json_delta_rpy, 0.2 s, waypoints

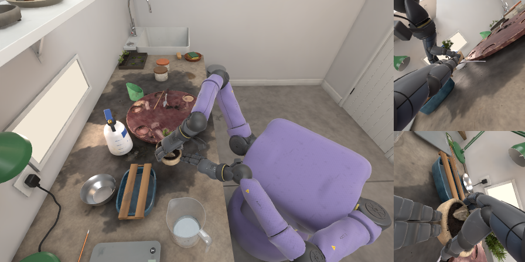R 493 -423 112, -14 -34 -93, 94 -34 -2, 83, tips 16 -12 104, 26 93 106, 7 93 106. L 451 -301 57, 12 -43 -89, -29 85 -45, 26, tips 52 -88 64, 26 -130 85, 7 -130 85. Camera 792 -12 740, -53 -47 -71, -68 74 1

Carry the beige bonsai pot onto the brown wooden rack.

{"right": {"position": {"x": 0.6, "y": 3.4, "z": 1.8}, "rotation": {"roll": 0.0, "pitch": -0.4, "yaw": 0.2}, "grip": 0.90, "thumb": {"thumb_x": -0.3, "thumb_y": 27.1, "thumb_z": 3.1}, "index": {"index_x": 0.0, "index_y": -31.0, "index_z": 1.0}, "middle": {"middle_x": 0.0, "middle_y": -19.0, "middle_z": 2.0}}, "left": {"position": {"x": -0.9, "y": -2.2, "z": -0.9}, "rotation": {"roll": 1.1, "pitch": 0.1, "yaw": -0.7}, "grip": 0.34, "thumb": {"thumb_x": -0.4, "thumb_y": -0.2, "thumb_z": 0.1}, "index": {"index_x": 0.0, "index_y": -0.5, "index_z": 0.4}, "middle": {"middle_x": 0.0, "middle_y": -3.3, "middle_z": -4.2}}}
